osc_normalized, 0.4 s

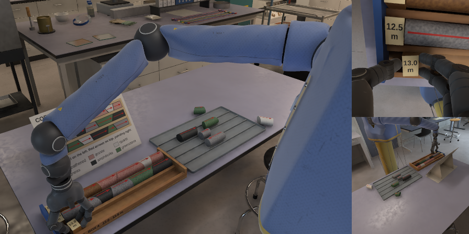R 727 229 48, 2 -4 -100, -33 -94 2, 31, tips 0 -28 175, 15 25 176, -15 27 178. Base. Camera 102 650 857, 42 -75 -51, -87 -49 0

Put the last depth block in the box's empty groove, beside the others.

[-0.004, -0.019, 0.156, -0.001, 0.001, -0.007, 0.55, 0.000, 0.000, 0.000, 0.000, 0.008, 0.002, 0.000, 0.006, 0.000, 0.000, 0.000, 0.000]
